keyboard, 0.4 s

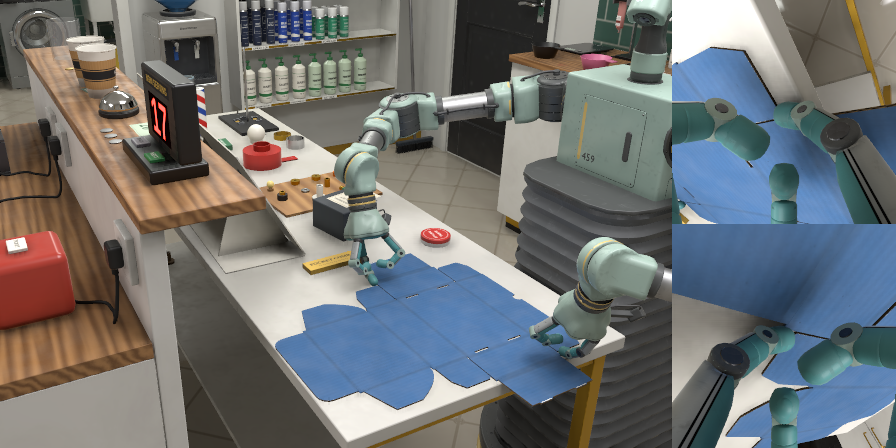R 79 737 1312, 15 93 -34, 45 -37 -81, 9, tips 0 0 147, 16 9 108, -16 10 108. L 408 737 1057, -6 92 39, 48 37 -79, 10, tips 0 1 146, 17 -9 108, -17 -10 108. Base. Camera 1531, 0 42 91, 100 0 0

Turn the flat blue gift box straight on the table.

R> d7 r24 w12 k1 L> d13 r15 s4 thumb 0 -1 0
